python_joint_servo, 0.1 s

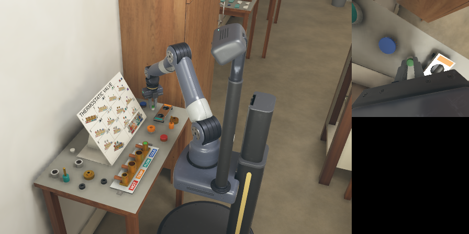R joints 39 48 77 0 55 6, 453 -323 27, 0 0 -100, -71 -70 0, 18. Torso joints 485. Base. Camera -205 1280 1218, 25 -77 -59, -95 -32 3
arm.servo_j([0.687, 0.832, 1.348, -0.001, 0.959, 0.106])
arm.gripper.move(0.018)
torso.move(0.485)
base.move(0.000, 0.000, 0.000)

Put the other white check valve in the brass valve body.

arm.servo_j([0.675, 0.789, 1.365, -0.002, 0.985, 0.096])
arm.gripper.move(0.009)
